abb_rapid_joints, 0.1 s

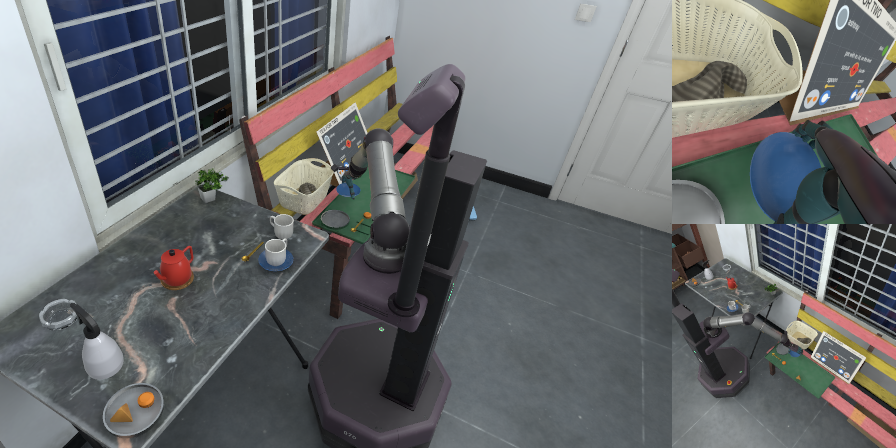R joints 58 71 1 60 5 18 -10, 456 -565 586, -6 7 -100, 61 -78 -9, 96, tips -1 7 125, 21 126 111, 4 126 112, -12 125 110, -29 121 89. Torso joints 501. Base. Camera -244 1042 1771, 33 -71 -62, -88 -47 7
MoveAbsJ [57.6,70.6,1.4,60.2,5.3,17.5,-10.1], vmax, fine, tool0;
g_MoveTo 96.0;
Set_thumb [-1.1,6.7,124.7];
Set_index [21.2,125.6,111.1];
Set_middle [4.3,126.2,112.5];
Set_ring [-12.5,124.7,109.6];
Set_little [-29.2,120.6,88.7];
Set_torso [500.9];
Set_base [0.0,0.0,0.0];

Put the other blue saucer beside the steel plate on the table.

MoveAbsJ [60.2,62.4,4.9,62.4,4.2,24.1,-14.9], vmax, fine, tool0;
g_MoveTo 89.5;
Set_thumb [-0.2,15.1,125.7];
Set_index [20.9,122.2,113.0];
Set_middle [4.1,123.0,113.8];
Set_ring [-12.4,124.1,109.9];
Set_little [-28.7,120.8,88.7];
